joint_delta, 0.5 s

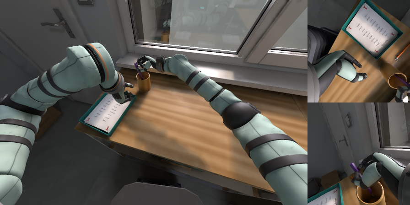R joints 84 19 -44 59 112 -39 30, 663 151 145, -27 86 -44, 91 38 17, 1, tips 15 28 91, 16 47 91, 5 37 55. L joints 77 57 -35 130 123 -132 -71, 505 139 153, 80 -28 -54, 51 -18 84, 11, tips 12 -23 105, 13 -55 105, 6 -36 63. Torso joints 120. Base. Head 6 36. Camera 236 10 451, 59 9 -80, 10 -99 -3

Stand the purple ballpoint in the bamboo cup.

R469477520471511495439499t500503499i501496497m500500500 L500500500500500500500501t500500500i500500500m500500500 B500500500
